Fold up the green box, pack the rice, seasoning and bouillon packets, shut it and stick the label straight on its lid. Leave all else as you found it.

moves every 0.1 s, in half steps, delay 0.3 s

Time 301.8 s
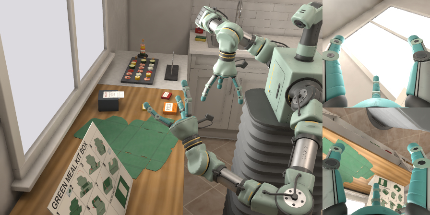C529 R568638534500600500491500400142t500418647i571541647m429541647e559580604 L513618486454439565541550576142t500582647i571459647m429459647e596653405

L461536551458490478500
L472538548455494478500
L482542547454498480500e464480514
L490544545453502482500e465478512
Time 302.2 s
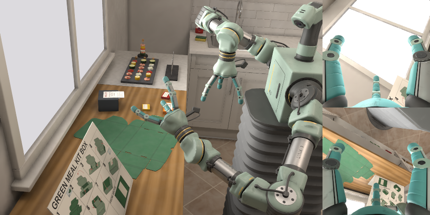C529 R568638534500600500491500400142t500418647i571541647m429541647e559580604 L502624495440462570540562567142t500582647i571459647m429459647e591653408

L500546544453506482500e466482515
L508544542452508483500e466484515
L516542537454510484500e468486516
L522542534453512486500e468484516
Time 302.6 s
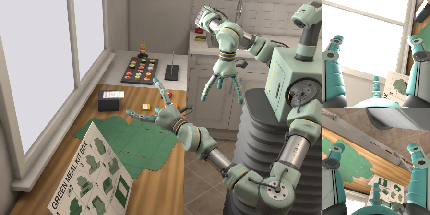C529 R568638534500600500491500400142t500418647i571541647m429541647e559580604 L497633503435490575546573550142t500582647i571459647m429459647e585651411

L528540528451516488500e467482518
L531538523452518491500e469482517
L534534517454520492500e468482519
L536532514456520493500e472484516
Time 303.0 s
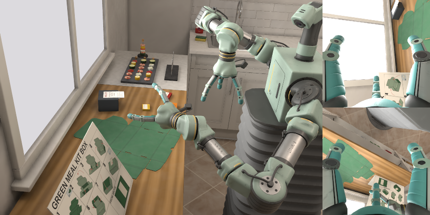C529 R568638534500600500491500400142t500418647i571541647m429541647e559580604 L498642509440517578556579525142t500582647i571459647m429459647e580649413

L539528509455522494500e471484518
L539526504456522495500e474486517
L539522500457524498500e474484517
L537518496459524499500e475484515
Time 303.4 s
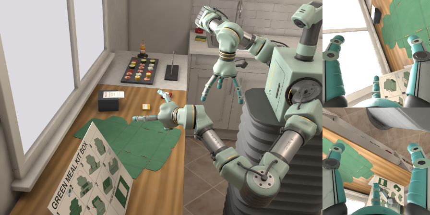C529 R568638534500600500491500400142t500418647i571541647m429541647e559580604 L504649512450542576561579496142t500582647i571459647m429459647e576646415

L537516492459524499500e475482515
L536512491461524500500e477484516
L533508487462524501500e479486516
L530506485464524502500e480484514
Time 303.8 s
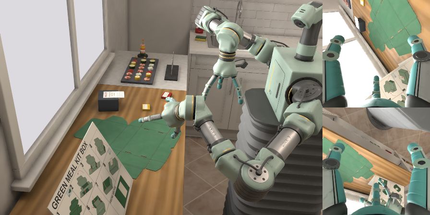C529 R568638534500600500491500400142t500418647i571541647m429541647e559580604 L511654512461561569559574468142t500582647i571459647m429459647e572643418

L528504484467524501500e481484512
L526502483468524502500e481484512
L523498484470524503500e483488513
L520498482472522504500e486490513
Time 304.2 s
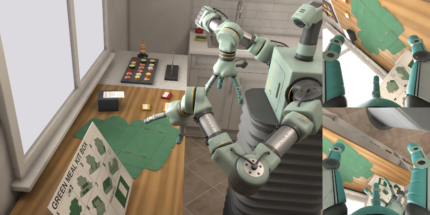C529 R568638534500600500491500400142t500418647i571541647m429541647e559580604 L516657509469575558552565444142t500582647i571459647m429459647e569640420

L517496482474520505500e486488513
L515496483476518505500e487488511
L514494485476518505500e487490511
L511492485479516504500e487490511
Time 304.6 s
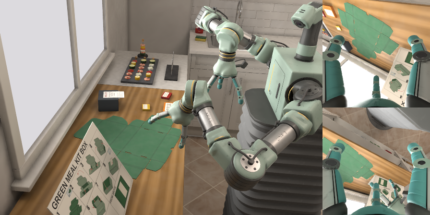C529 R568638534500600500491500400142t500418647i571541647m429541647e559580603 L520658505475584548541554426142t500582647i571459647m429459647e566638422

L510492487481516505500e489492510
L509494489484514504500e492492507
L509492489486512504500e493494508
L506492490487510502500e492492507
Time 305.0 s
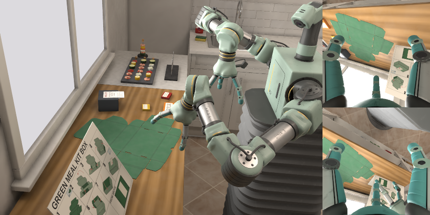C529 R568638534500600500491500400142t500418647i571541647m429541647e559580603 L522658502477590538531544416142t500582647i571459647m429459647e564635423

L505492491489508503500e492498509
L503494495492508502500e494498506
L504494498494506503500
L503496499495504501500
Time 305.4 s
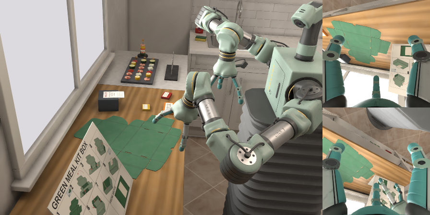C529 R568638534500600500491500400142t500418647i571541647m429541647e559580603 L523657499478592532523537410142t500582647i571459647m429459647e563634424

L504498500
hold
hold
L503496502
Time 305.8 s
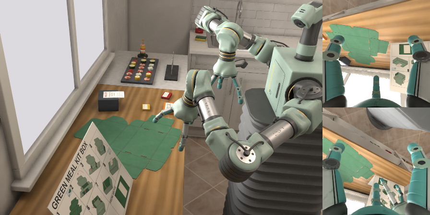C529 R568638534500600500491500400142t500418647i571541647m429541647e559580603 L523657498477593528519533408142t500582647i571459647m429459647e563633424

hold
L505494503
L505494503
L505494503
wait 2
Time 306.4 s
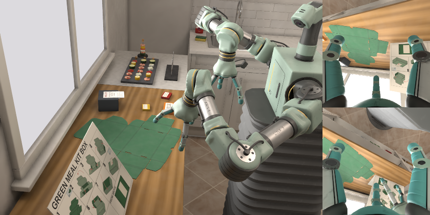C529 R568638534500600500491500400142t500418647i571541647m429541647e559580603 L524656498478593528519532407142t500582647i571459647m429459647e562632424

R473520531495508504500t500504500i497498500m503498500 L476516518503502506500t500496500i496502500m504502500
R443544557493514508500t500512500i490494500m510494500 L448536534507504511500t500488500i490506500m511506500
R420564581489520510500i490494500m510494500 L427554550510506515500t500488500i490506500m510506500e483590557
R413566586488520512500t500510499i491495499m509495499 L420556553509506517500t500490500i491505500m509506500
R414566584488522512500t500506500i491495500m509495500 L421556551509506517500t500494500i491505500m509506500
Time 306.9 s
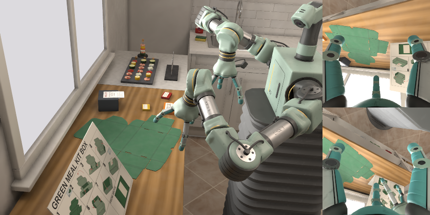C529 R567638535500600500490499400142t500419647i570540647m430540647e559580604 L523656498477593528519533407142t500581647i570460647m430459647e562633425

R417564583488522512500t500505500i490495500m510495500e514598591 L423554548509506519500t500495500i490506500m510506500
R419564580488522512500t500505500i490494500m510494500 L424554546509506519500t500495500i490506500m510505500
R419564580490520513500t500506500i490494500m510494500 L424554546509506519500t500494500i490506500m510505500
R416564581490522513500t500508500i496498500m504498500 L423556548510506518500t500493500i496502500m504502500
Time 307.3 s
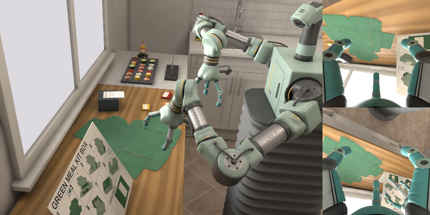C529 R552650549493600493479492403118t500433647i558533647m443533647e559594622 L509666507470589534512539409118t500567647i558467647m442467647e560647434

R415566582490522513500t500508500i496498500m504498500 L421556549510506518500t500492500i496502500m504502500
R415566582488522512500t500509500i497498500m503498500 L421556549509504519500t500491500i497502500m503502500
R416566581488520512500t500499500i496498500m504498500 L421554549509504519500t500501500i496502500m504503500
R416564581488520512500t500507500i485491498m515491498 L423556548509506519500t500493500i484509498m515509498e496536579
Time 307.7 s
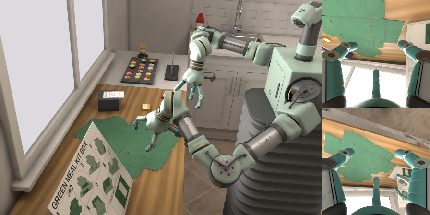C529 R538661562485598488467484407096t500440647i547527647m453527647e563611637 L495676515463583541504546411096t500560647i547473647m454473647e559660446

R417564579490522513500t500502500i499500500m501500500 L422554547510506518500t500498500i499500500m501500500e493526579
R417564579490522513500t500504500 L422556547510506518500t500496500m497498500
R417566579490522513500 L422554547509504519500
R417566579487522514500 L422554547509504519500
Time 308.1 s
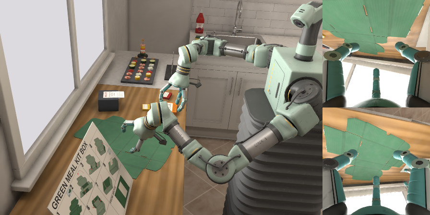C529 R522673577478596484457475413084t500446647i541524647m459524647e570625647 L481686524457577547496551414084t500555647i541476647m459477647e560668458

R417566579487522514500 L425548544508504518500
R417564579489522515500i501500500m499500500 L448532530506504513500
R415564578490520513500
R416562576490520513500 L495498501
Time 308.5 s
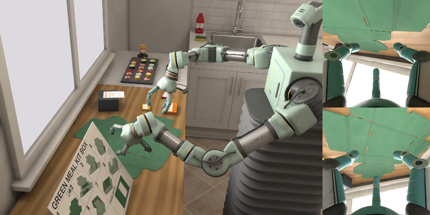C529 R507685591469593482448467421084t500449647i543525647m457525647e576636651 L467697533452569553488555417085t500551647i543475647m457475647e558670470

R420560569490520513500
R445540547492516509500
R473518522
hold
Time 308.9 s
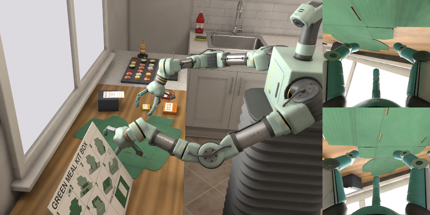C529 R492697606460589480441458431085t500449647i543525647m457525647e578644650 L460702537449565556484557419085t500551647i543475647m456475647e556668477

hold
L504496498
hold
hold
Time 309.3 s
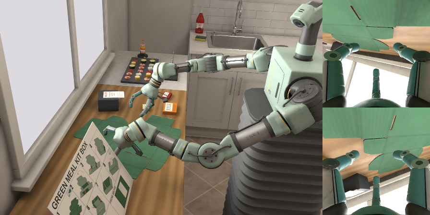C529 R485703612455587480438454436085t500449647i543525647m457525647e578648648 L460701537449565556484557419085t500551647i543475647m456475647e556668477

L502496497
R504492493 L503496495
R504492493 L503496495
hold
hold
